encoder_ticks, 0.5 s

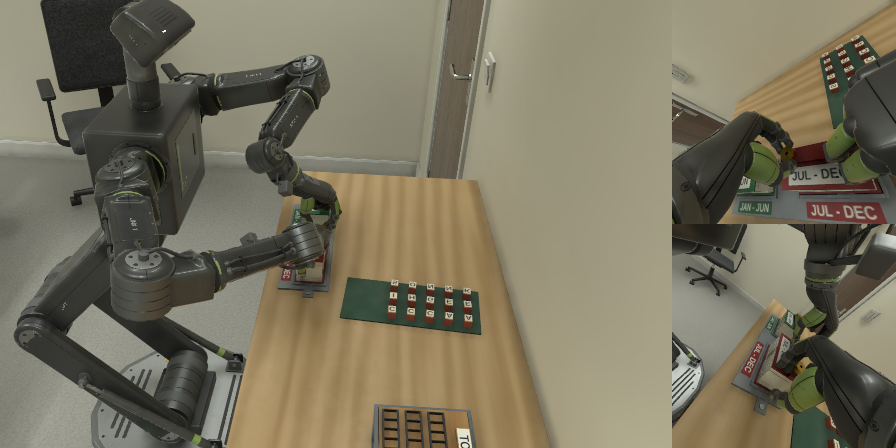R joints 99 71 -106 116 137 -49 -66, 372 -170 76, 1 28 -96, 2 96 28, 33, tips 15 23 124, 23 71 125, 7 71 125, -10 40 66, -22 39 59. L joints 105 1 -100 110 68 -101 126, 401 -53 90, 7 3 -100, -95 -32 -8, 16, tips 16 -31 124, 25 -63 126, 5 -61 124, -10 -40 61, -21 -40 55. Torso joints 357. Base. Camera 469 -1238 880, -2 84 -55, 100 5 3
3171,2851,841,3364,3601,1493,1297,33,15,23,124,23,71,125,7,71,125,-10,40,66,-22,39,59,3244,2055,911,3303,2821,898,3486,16,16,-31,124,25,-63,126,5,-61,124,-10,-40,61,-21,-40,55,357,0,0,2048

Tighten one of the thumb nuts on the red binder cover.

3167,2846,832,3361,3591,1491,1301,34,15,23,124,23,71,125,7,72,128,-10,40,66,-21,39,59,3246,2222,894,3425,2693,1185,3129,0,18,-61,111,20,-45,119,5,-49,119,-10,-42,56,-21,-41,52,356,0,0,2048
